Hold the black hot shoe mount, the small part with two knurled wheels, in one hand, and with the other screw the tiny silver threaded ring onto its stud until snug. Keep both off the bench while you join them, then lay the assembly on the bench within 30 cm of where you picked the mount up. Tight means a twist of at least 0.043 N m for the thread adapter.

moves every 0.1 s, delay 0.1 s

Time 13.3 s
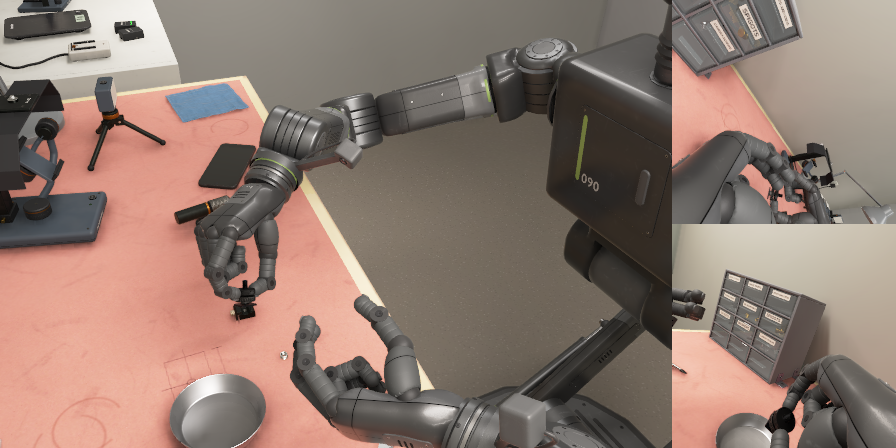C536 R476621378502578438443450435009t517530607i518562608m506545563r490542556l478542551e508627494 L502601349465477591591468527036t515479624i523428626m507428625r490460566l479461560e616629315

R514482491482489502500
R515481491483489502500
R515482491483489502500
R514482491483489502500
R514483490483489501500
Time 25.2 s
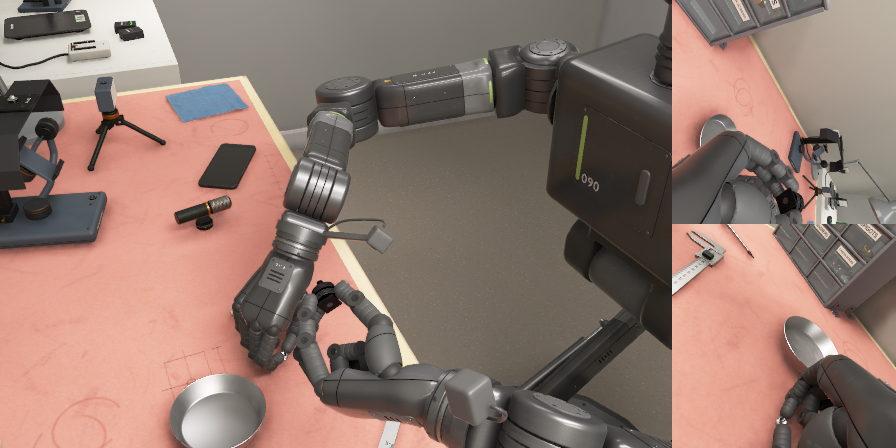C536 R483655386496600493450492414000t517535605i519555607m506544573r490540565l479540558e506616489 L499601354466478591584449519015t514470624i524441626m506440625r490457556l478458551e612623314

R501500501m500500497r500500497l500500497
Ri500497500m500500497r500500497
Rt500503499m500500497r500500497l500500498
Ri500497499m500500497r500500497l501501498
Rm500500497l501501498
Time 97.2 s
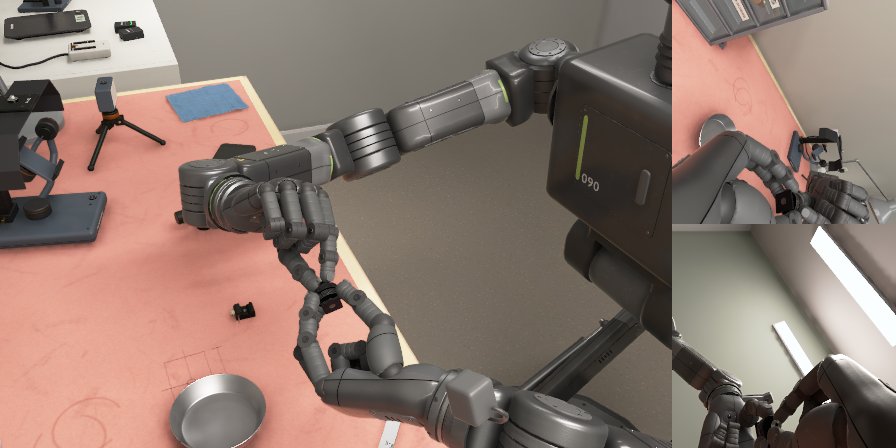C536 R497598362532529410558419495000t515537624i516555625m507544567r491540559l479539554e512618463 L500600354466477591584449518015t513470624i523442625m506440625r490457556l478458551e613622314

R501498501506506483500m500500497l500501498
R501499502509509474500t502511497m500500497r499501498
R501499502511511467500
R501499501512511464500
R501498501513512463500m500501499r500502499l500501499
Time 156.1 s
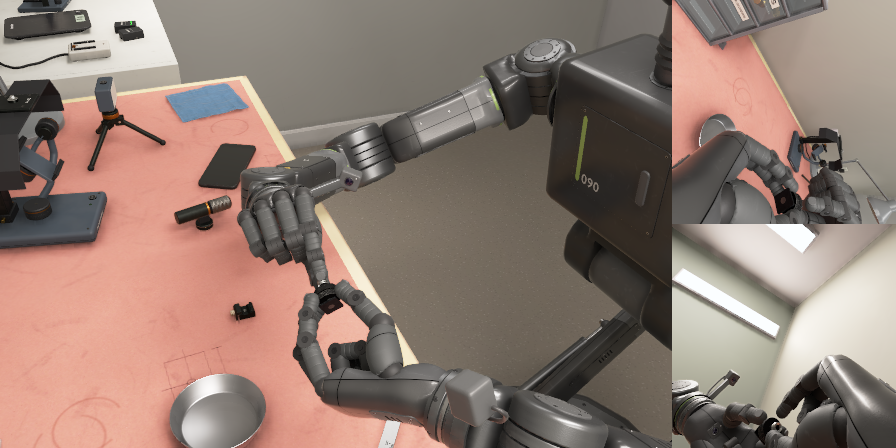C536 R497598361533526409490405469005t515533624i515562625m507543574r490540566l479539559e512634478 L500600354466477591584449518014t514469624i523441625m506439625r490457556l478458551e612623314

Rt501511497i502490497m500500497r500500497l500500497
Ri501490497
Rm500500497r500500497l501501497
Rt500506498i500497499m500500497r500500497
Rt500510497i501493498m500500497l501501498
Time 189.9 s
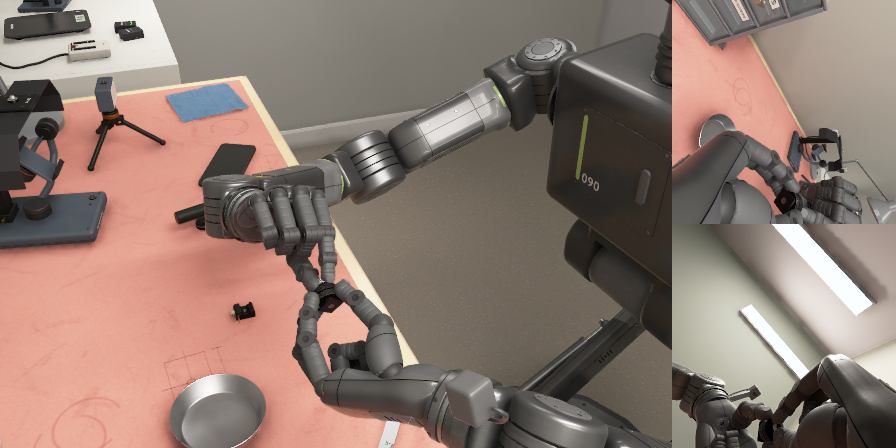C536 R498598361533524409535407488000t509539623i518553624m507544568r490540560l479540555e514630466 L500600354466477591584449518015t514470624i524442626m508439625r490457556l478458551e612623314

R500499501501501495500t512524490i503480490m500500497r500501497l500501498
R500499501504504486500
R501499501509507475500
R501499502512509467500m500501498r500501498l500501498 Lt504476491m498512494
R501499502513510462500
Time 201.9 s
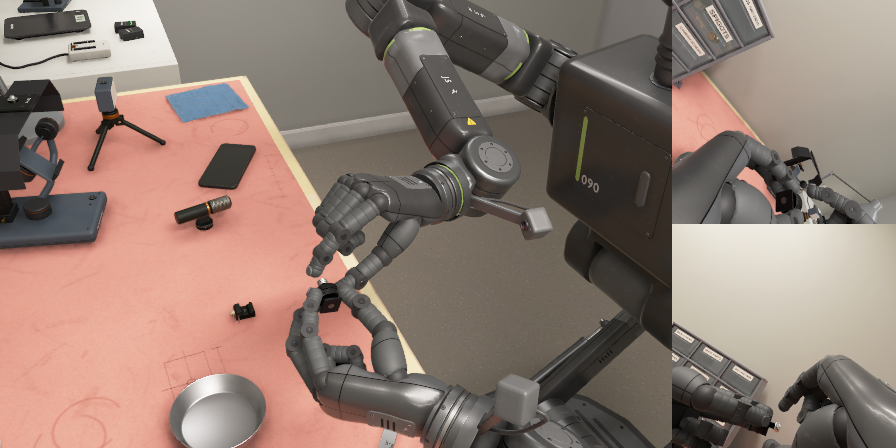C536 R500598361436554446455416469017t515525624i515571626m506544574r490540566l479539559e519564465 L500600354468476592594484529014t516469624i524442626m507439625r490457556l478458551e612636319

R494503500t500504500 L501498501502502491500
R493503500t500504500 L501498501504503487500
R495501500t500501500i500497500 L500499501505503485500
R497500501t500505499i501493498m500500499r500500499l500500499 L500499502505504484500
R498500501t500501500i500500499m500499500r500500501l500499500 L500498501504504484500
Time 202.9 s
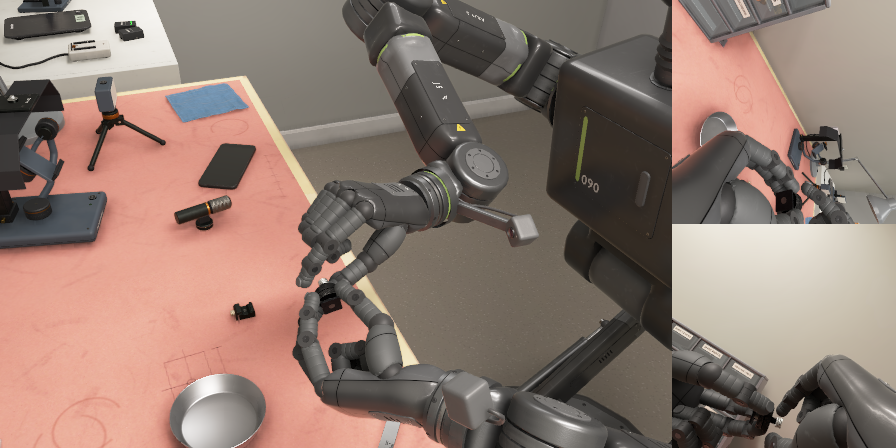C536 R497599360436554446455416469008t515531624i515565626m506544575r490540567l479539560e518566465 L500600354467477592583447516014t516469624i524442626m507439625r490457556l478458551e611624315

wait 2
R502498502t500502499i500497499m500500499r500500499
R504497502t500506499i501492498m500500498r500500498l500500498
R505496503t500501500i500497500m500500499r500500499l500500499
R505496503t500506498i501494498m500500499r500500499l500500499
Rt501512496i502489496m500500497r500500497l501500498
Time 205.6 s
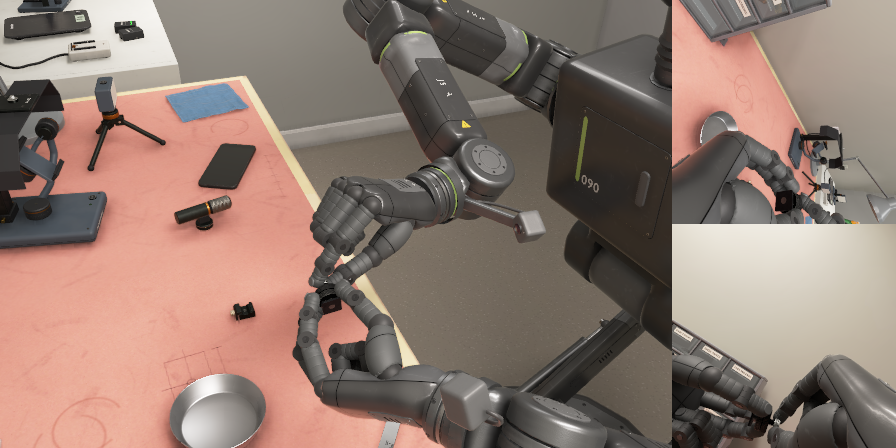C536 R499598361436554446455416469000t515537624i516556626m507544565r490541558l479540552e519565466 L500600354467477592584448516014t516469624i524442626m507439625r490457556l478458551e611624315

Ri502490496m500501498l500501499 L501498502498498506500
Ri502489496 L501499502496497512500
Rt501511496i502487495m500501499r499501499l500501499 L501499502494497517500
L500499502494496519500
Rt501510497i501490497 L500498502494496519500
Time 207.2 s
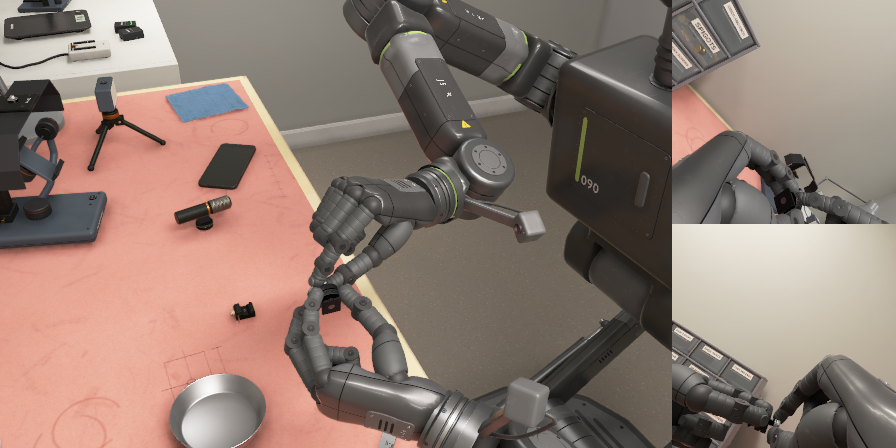C536 R499598361436554446455416469000t515537624i516556626m507544565r490542558l479541553e519565466 L500600354469476592595496531015t515470624i523442625m507439625r490457556l478458551e611641322

R501499501m500501499r500500499l500500499
Rm500501498l500501499
Rt502510497i502490497r500501498
Rt502511497i502488496l500501499
Rt502513496i502487495m500500499
Rt503515495i503485494
Rt503517494i503483493r500500499
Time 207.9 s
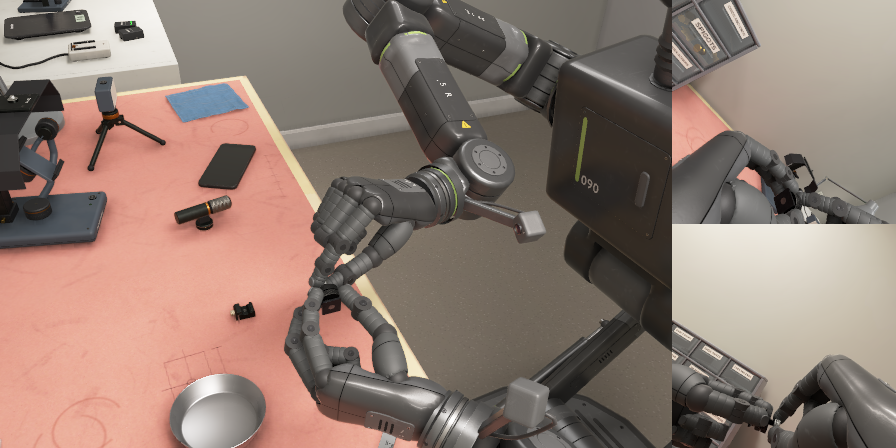C536 R499599361436554446455416469000t515537624i516555625m507545563r490543556l478542551e519565465 L500600354469476592595496531015t515470624i523442625m507439625r490457556l478458551e611641321

Rt503518493i503482492
L501498503499499502500t501475491i498511496
L501498503498498507500
Ri503483493 L500499502496497512500
L500499502495497514500
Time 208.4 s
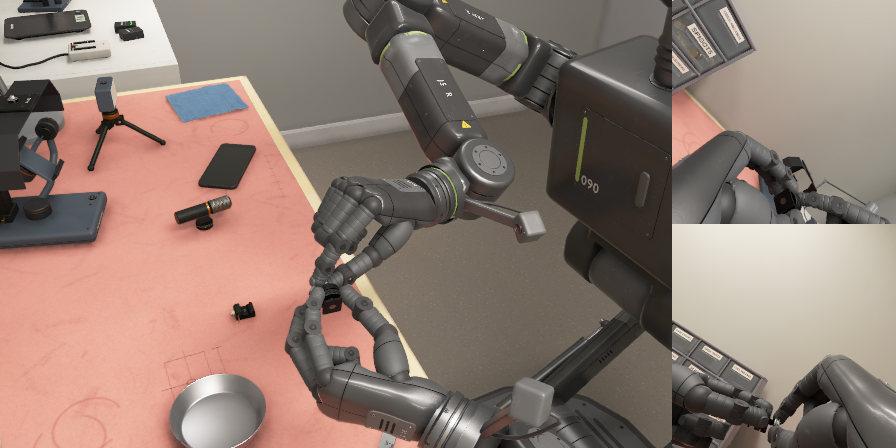C536 R499598361436554446455416469000t515538624i516555625m507545563r490543556l478542551e519565465 L500600354468476592594504533015t515470624i523442625m507439625r490457556l478458551e610644324

L500499502496497512500
L500500502498498508500
hold
hold
hold
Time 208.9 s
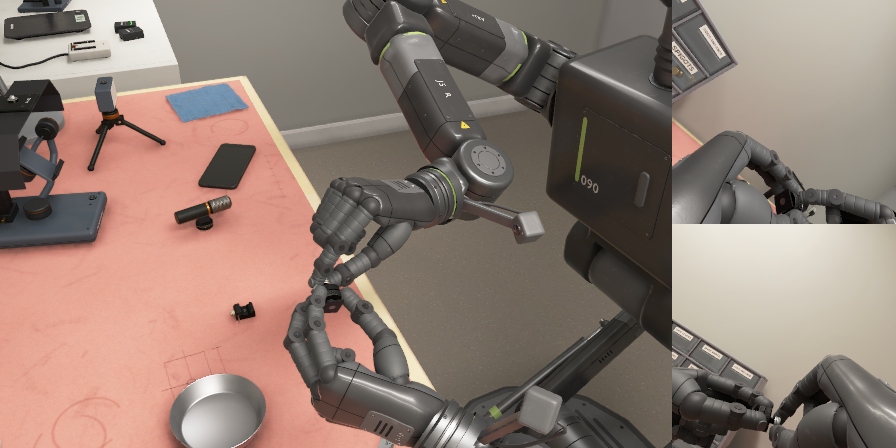C536 R498599361436554446455416469000t515539623i516554625m507545563r490543556l478542551e519565465 L500600354469476592592516535015t515470624i523442625m507439625r490457556l478458551e608649328

Rt502510497i502489496 L499499502
Rt500502499i500497499
Rt500499500i500501500
Rt500499500i500501500 L500499502
Rt501499500i500501500
R501498501t501499499i500501499
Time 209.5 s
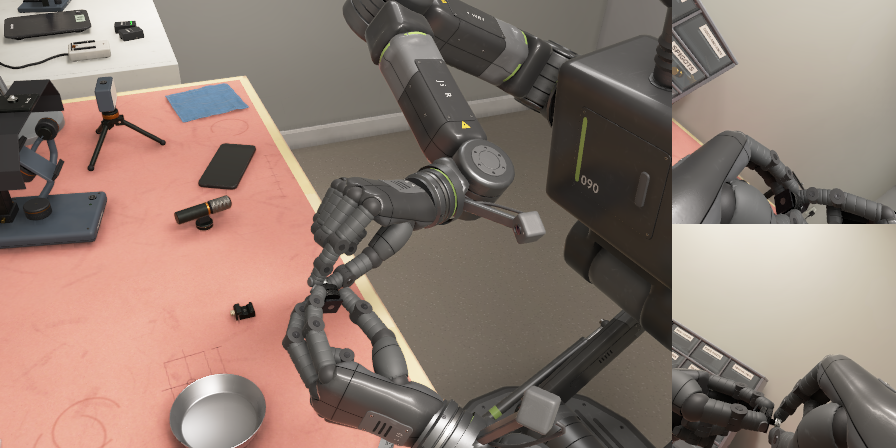C536 R499599361436554446455416469000t514537624i516557626m507545563r490543556l478542551e519565465 L500600354469476592592516535015t515470624i523442625m507439625r490457556l478458551e608649328

Rt501493500i499507499m500500502r500499502l500499501
Rt501491500i499509499m500500504r500497503l501498505
Rt501491501m500499504r500498506l500499503
Rt501497501i500503501m499499507r500499504l501499506
Rm499500504l501499504
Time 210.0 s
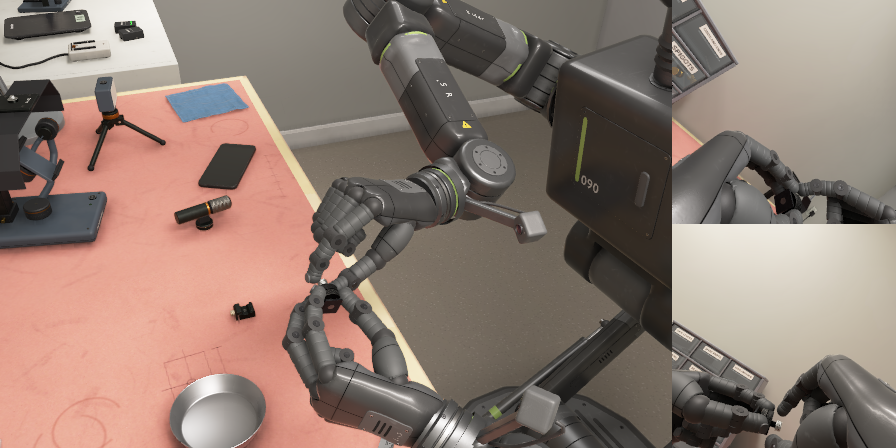C536 R499599360436554446455416469012t515528624i515566625m507545566r490540559l478540554e519565465 L500600354469476592592516535015t514470624i523442625m507439625r490457556l478458551e608649328

Rt500502500m500501504r500500502
Rt500501500m500500502r500500502l500500502
Rm500500502r500500502l500500502
Rm500500502r500500502
Rm500500502r500500502
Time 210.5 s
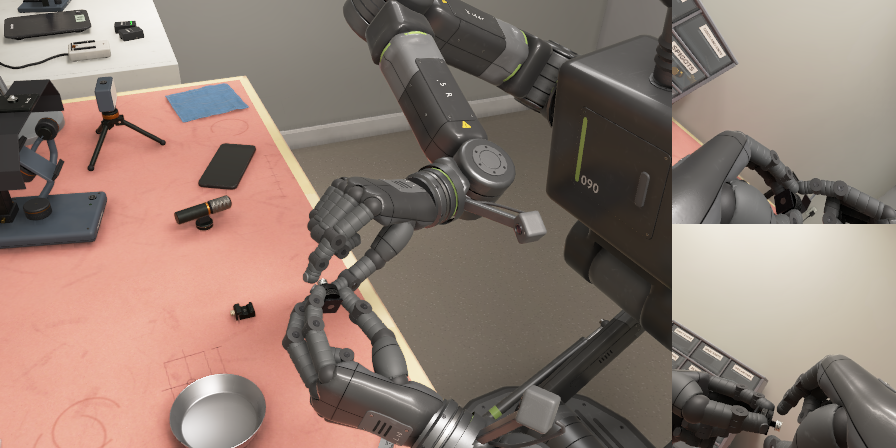C536 R499598360436554446455416469012t515528625i515566626m506544573r490540565l478539560e519565465 L500600354469476592592516535015t514470624i523442625m507439625r490457556l478458551e608649328

Rr500500502
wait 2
Rt500501500i500498500 L500499501501501495500
Rt500506498i500493498r500500499l500500499 L500499501503503489500
Rt500502500i500497500r500499500 L501498502504504484500
R501499502t500505499i500495499r500500499 L501498502505504482500
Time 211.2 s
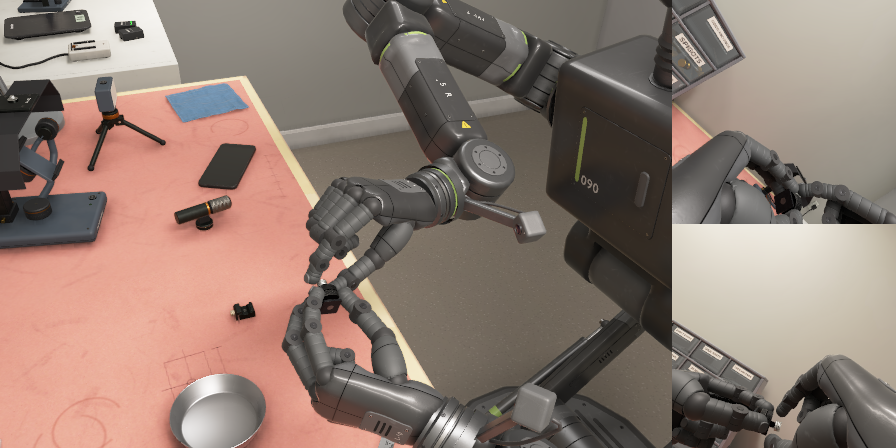C536 R499598360436554446455416469006t515532624i516561625m506544574r490540565l478539559e519565465 L500600354469476592594503533015t514470624i523442625m507439625r490457556l478458551e610644324

Rt501509497i502491497m500500497r500500498l501500498 L500498501505505482500
Rt502516495i503484494r500500497l501500497 L500498501506505482500e504471485
Rt499497501i499504501m500500501r500500501l500500501 L500498501505504482500
Rt500494502 L501498501504503484500
Rt500498501i499501501m500500501r500500501l500500501 L500499502502502490500
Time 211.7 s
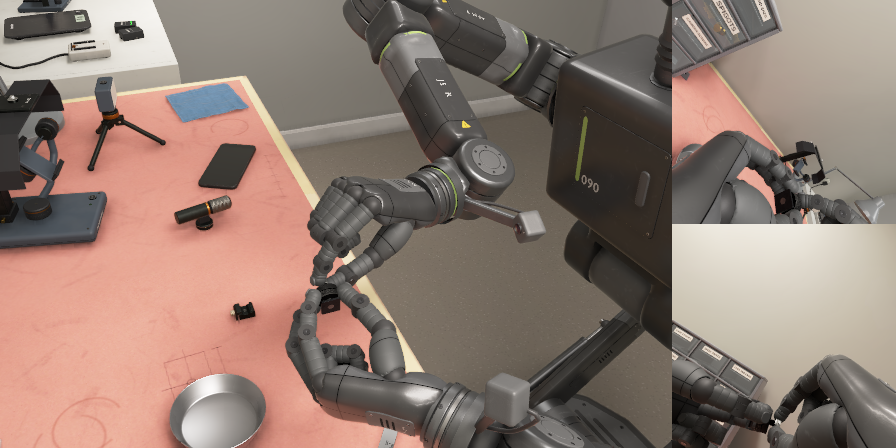C536 R499599361436554446455416469003t515534624i516560625m506544573r490540565l478539559e519565465 L500600354469477592593472525015t514470624i523442625m507439625r490457556l478458551e612631317

Rt500497501i500503501m500500501r500500501l500500501 L500499501501501496500
Lt504475491i499510496m498513494
hold
R501498502
hold
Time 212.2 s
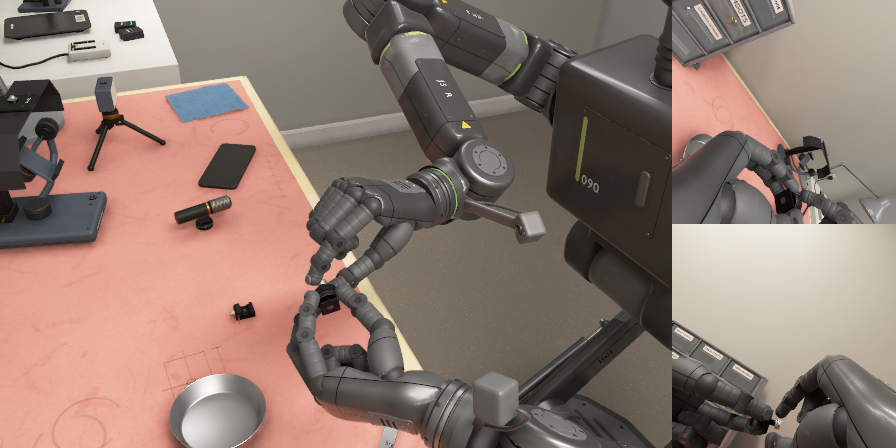C536 R499599361436554446455416469007t515531625i516562626m506544574r490540566l478539560e519565465 L499600354468477592592468524014t515469624i524441625m506439625r490457556l478458551e612630316

hold
R500498502 L501498502
hold
L501498502t502476491i498511496
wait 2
Rt500506500i500494500
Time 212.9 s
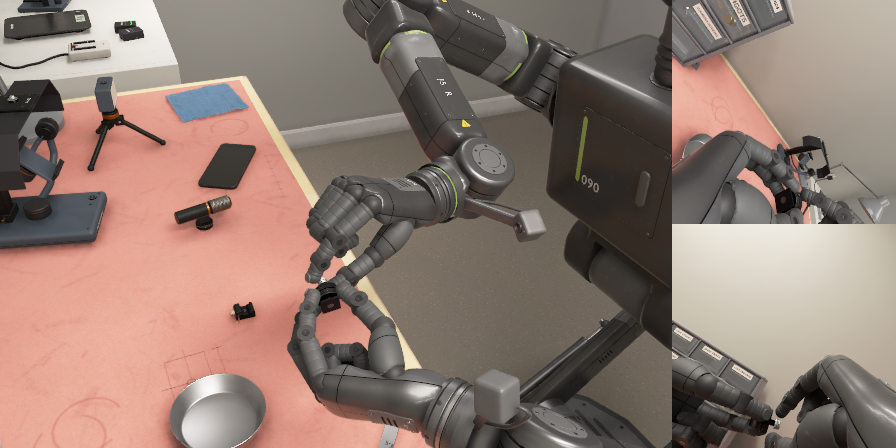C536 R499598361436554446455416469007t515531625i516562626m506544574r490540566l478539560e519565466 L500600354469477592592468524014t515469624i524441625m506439625r490457556l478458551e612630316

hold
R501499502t500506500i500494500
Rt500505500i501494500
Rt500505498i501493498
Rt502513495i503485494m500500497r500500498l501500498
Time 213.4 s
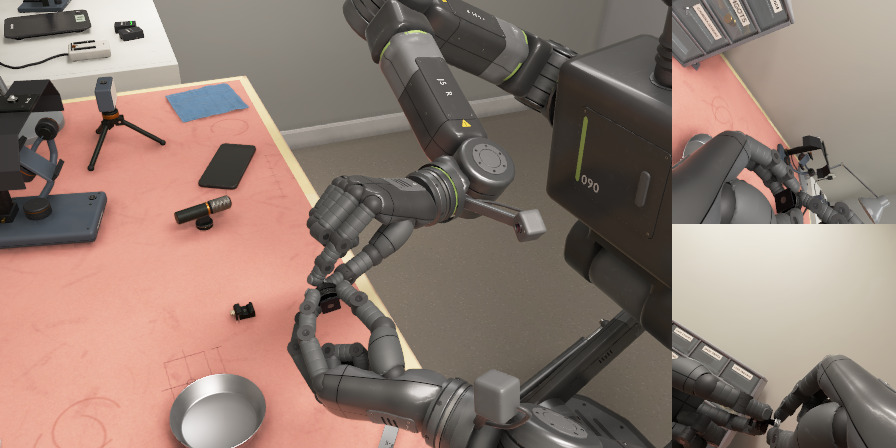C536 R499598361436554446455416469000t515537625i516557627m506544574r490540566l478539560e519565466 L500600354469477592592468524014t515469624i524441625m506439625r490457556l478458551e612630316

Rt502515494i503484493r500500497
Rt502517494i503483493m500500497l501501497
Rt501515495i502484494m500500497r500500497l501500497
Rm500500497r500500497 Lt501476491
Rm500500497r500500497l500500498
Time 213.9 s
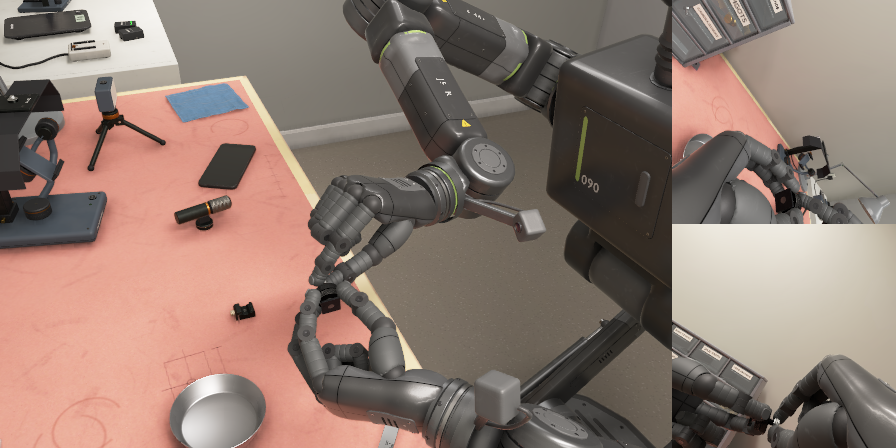C536 R499598361436554446455416469000t515538624i516556626m506544570r490540562l479539556e519565466 L500600354469477592592468524014t515469624i524442625m506439625r490457556l478458551e612630316

hold
Rt502515495m500500497r500500497l500500498
hold
Rm500500497r500501497l500501498
hold
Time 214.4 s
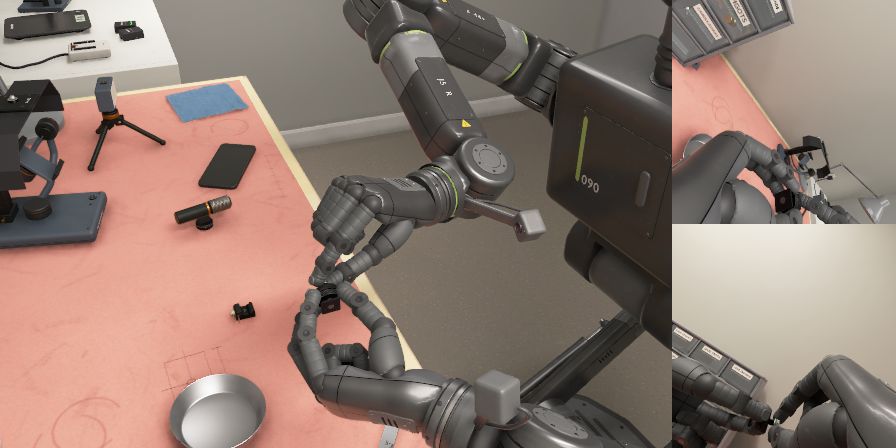C536 R499598361436554446455416469000t515538624i516556626m507544566r490540559l479540553e519565466 L500600354469477592592468524014t515469624i524442625m506439625r490457556l478458551e612630316

Rm500500497l500501498
hold
Rm500501498r499501499l500501499
L500498502500500501500
L501498502498499507500
Ri503483493r500502499 L501499502496497513500
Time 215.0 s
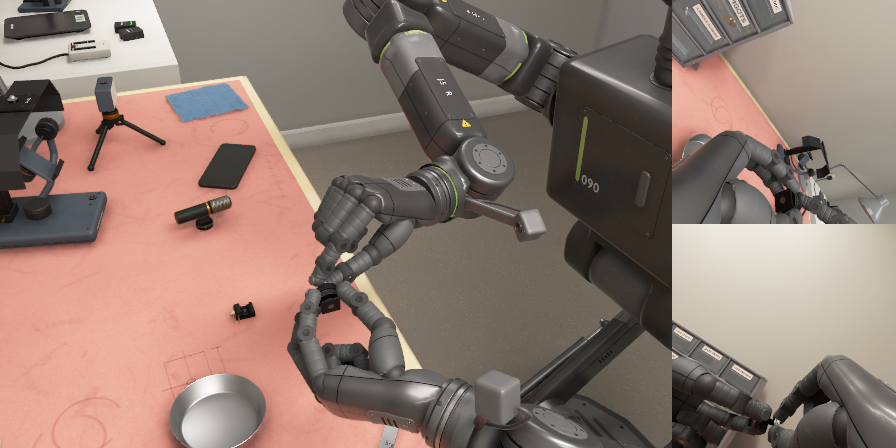C536 R499598361436554446455416469000t515538624i516556626m507545563r490541556l478542551e519565466 L500600354469477592593472524014t514469624i524442625m506439625r490457556l478458551e612631317

L501499502496497511500
hold
Rt503515494 L500498502
hold
hold
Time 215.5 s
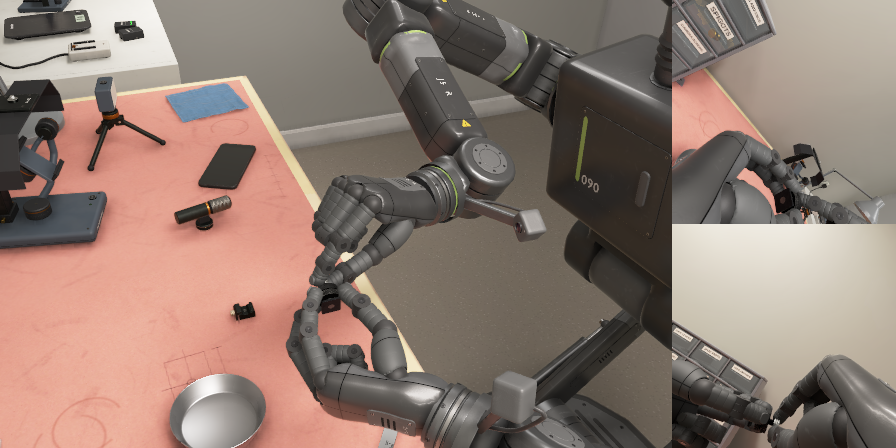C536 R499598361436554446455416469000t515538624i516555626m507545563r490543556l478542551e519565466 L500600354469477592594482527014t514469624i524442625m506439625r490457556l478458551e612634318

Rt503519493i504481492 L500499502499499504500
Rt503522491i504478490 L501499502498498507500
Rt503525489i505475487 L501499502498499506500
Rt503523491i505476489 L500498502
Rt502515495i502484494l500500499
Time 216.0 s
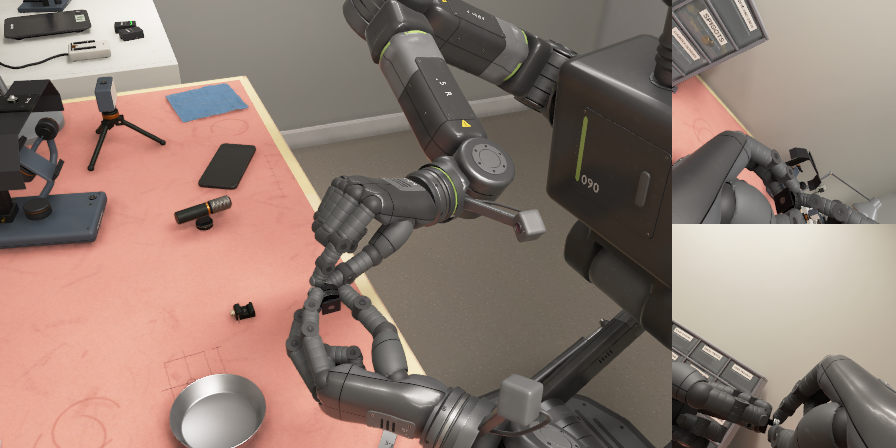C536 R499598361436554446455416469000t515538624i516555625m507545563r490543556l478542551e519565466 L500600354469477592595489529014t514469624i524442625m506439625r490457556l478458551e611637320

Rt503518493i503482492
Rt503521491i504478490
Rt503514495i503484494
Rt501507498i501493498
Rt500499500i499500500
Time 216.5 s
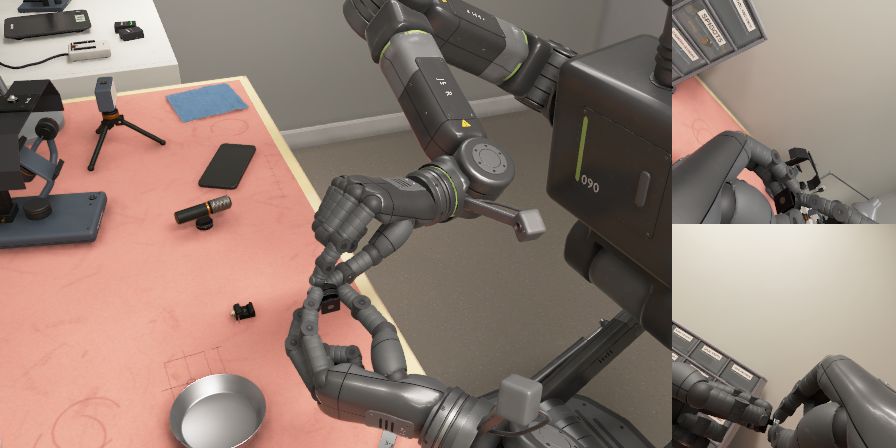C536 R499598361436554446455416469000t515538624i516556626m507545563r490543556l478542550e519565466 L500600354469477592595489529014t514469624i524442625m506439625r490457556l478458551e611637320

Ri500501500 Li497512496m500514493
Rt500498500i500501500
Rt500498500i500502500
Rt500497500i499503500
Rt501493500i499508499m500501503r500499502l500500503
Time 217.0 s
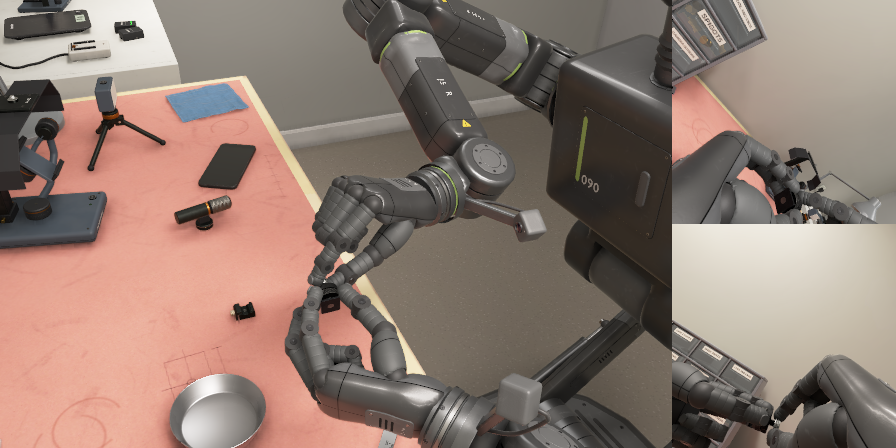C536 R499598361436554446455416469002t515535624i516558626m507545563r490543556l478542550e519565466 L500600354469477592595489529014t514469624i524442626m507439625r490457556l478458551e611637320

Rt500495500i499506499m500499507r500498506l500499503
Rm500499504r500498505l501498506
Rt500499500i500501500m500498506r500499507l502497504
Rm499500504r500499505l501499505
Rm499501503r500499504
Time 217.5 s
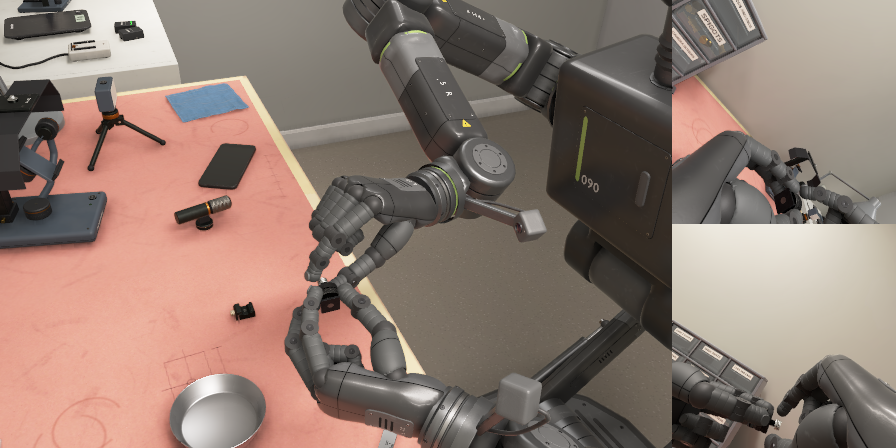C536 R499598361436554446455416469010t515530624i515565625m507544571r490541564l479539557e519565466 L500600354469477592595489529014t514469624i524442626m507439625r490457556l478458551e611637320

Rm500500502r500500502l500500502
Rm500500502r500500501l500500501
Lt503476491m499513494
Rm500500502
hold
hold
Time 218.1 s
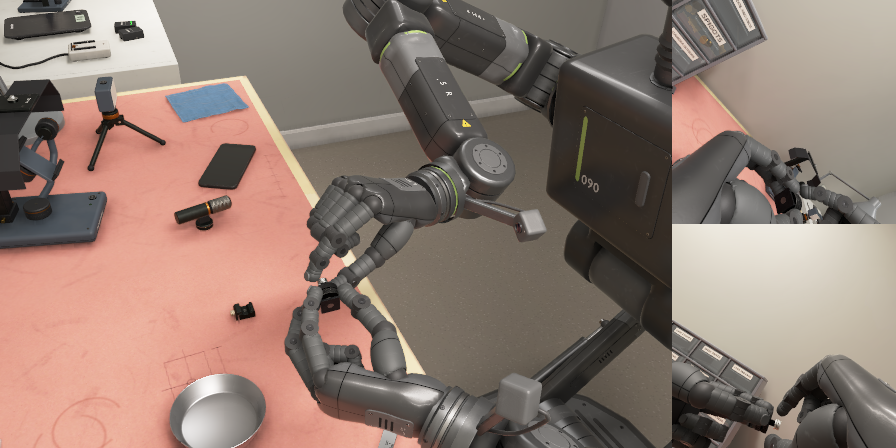C536 R499598361436554446455416469010t515530624i515565625m506544574r490540566l478539559e519565466 L500600354469477592595489529014t515469624i524442626m507438625r490457556l478458551e611637320

hold
hold
hold
R501499501
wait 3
Rt500504500i500497500
Rt500505500i500495500
R500498501t500505500i500495500
Rt500505500i501495500
Rt500505500i501495500
Rt500503500i501495500
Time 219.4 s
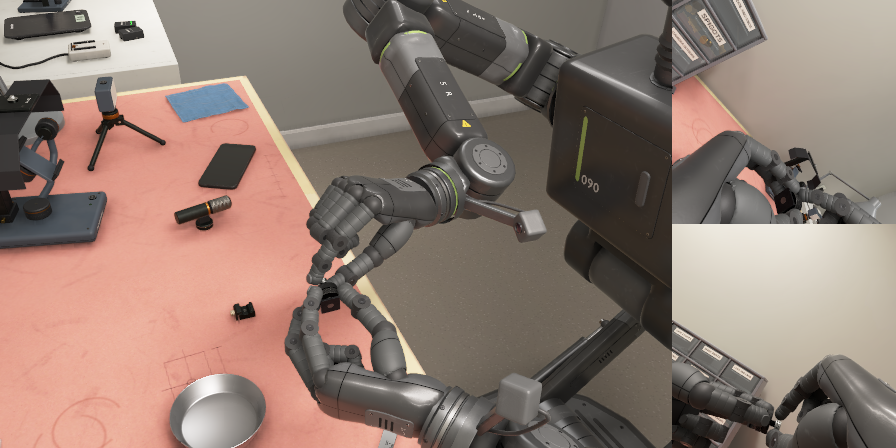C536 R499598361436554446455416469002t515535625i516559626m506544574r490540566l478539559e519565466 L500600354469477592595489529014t515469624i524442626m507438625r490457556l478458551e611637320

Rt500499500i500494500
Rt501509497i501492497m500500499
Rt503522491i504480491m500500497r500500497l500500498
Rt504534483i506471483l501500497
Rt505533483i504470482m500500497r500500497
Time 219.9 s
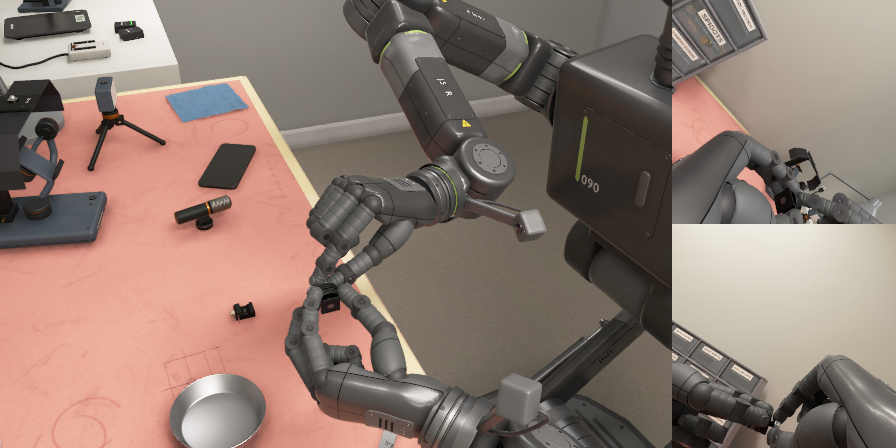C536 R498598361436554446455416470000t515538624i523555626m506544572r490540564l478539558e519565466 L500600354469477592595489529014t514470624i524443625m507439625r490457556l478458551e611637320

Rt506531485i499469482m500500497r500500497l501501498
Ri504469482m500500497r500500497l501501498
Ri506470483m500500497l500500498 Lt505475491i498510496
Rt507532484m500500497r500500497l500500498
Rt506525489i504478489m500500497l500500498
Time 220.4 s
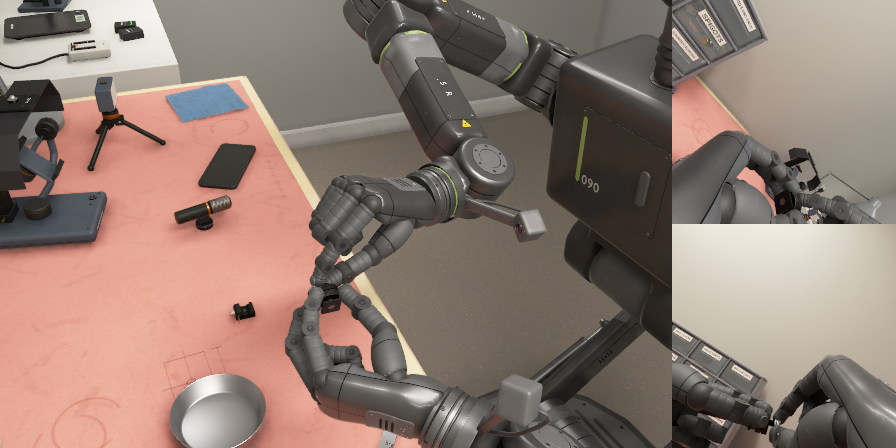C536 R499598361436554446455416469000t514538624i516555625m506544568r490540561l479540555e519565466 L500600354469477592595489529014t514470624i524443625m507439625r490457556l478458551e611637320

Rt506526488i505476488m500500497r500501497l500501498
Rt506529486i505473485m500500497l500501498
Rt506532484i506470483
Rm500501498r500501499l500501499
Rl500501499
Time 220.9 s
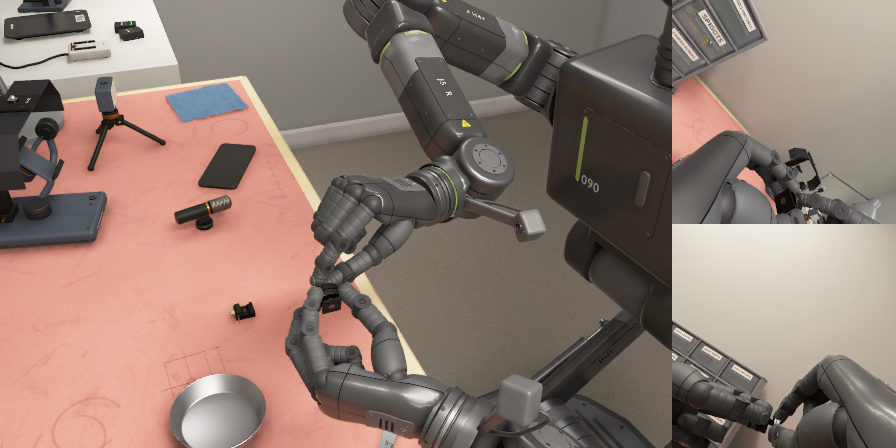C536 R499598361436554446455416469000t515539624i516555625m507544564r490541557l478541552e519565466 L500600354469477592595489529014t516470624i524442625m507439625r490457556l478458551e611637320

Rr499501499
L501498502499499504500
L501499502497498509500t502475491i497511496
L500499502496497512500
Rt506529486i506473486r500501499 L500499502496497513500
